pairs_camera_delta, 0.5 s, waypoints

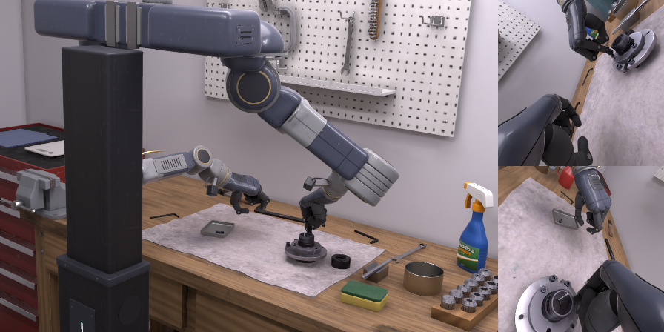R 164 178 1733, -4 97 25, -55 -23 80, 0, tips 21 44 80, 18 46 124, 6 44 74, -10 40 66, -22 39 60. L 11 133 1854, 20 80 56, -97 23 2, 8, tips 17 -30 106, 18 -64 108, 7 -43 74, -10 -40 66, -21 -39 60. Base. Camera 677, 4 -97 -26

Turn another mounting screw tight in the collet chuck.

R: position x=-4 y=+9 z=-1 rotation rx=-2.1 ry=+44.6 rz=+12.2 thumb thumb_x=+1 thumb_y=+0 thumb_z=+0 index index_x=-1 index_y=+6 index_z=+2 middle middle_x=+0 middle_y=+0 middle_z=+0 ring ring_x=+0 ring_y=+0 ring_z=+0 little little_x=+0 little_y=+0 little_z=+1 | L: position x=+1 y=+0 z=+1 rotation rx=+0.0 ry=+0.0 rz=+0.1 grip=+1 thumb thumb_x=+0 thumb_y=+0 thumb_z=+0 index index_x=+0 index_y=+1 index_z=+0 middle middle_x=+0 middle_y=+0 middle_z=+0 ring ring_x=+0 ring_y=+0 ring_z=+0 little little_x=+0 little_y=+0 little_z=+0 | base forward=+0 left=+0 turn_left=+0.0
